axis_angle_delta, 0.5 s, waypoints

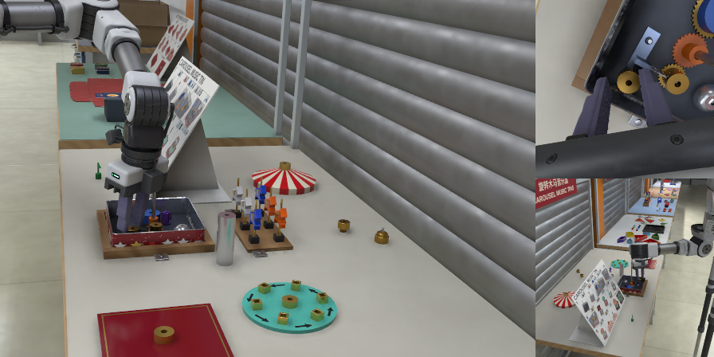R 595 -118 54, -11 13 -99, 74 67 1, 29. Base. Camera 496 -1215 509, 29 90 -31, 96 -28 7

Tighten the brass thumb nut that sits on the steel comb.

position: 0.3 0.1 -0.1; rotation: -0.06 -0.16 0.99 62.2
base: 0.0 0.0 0.0
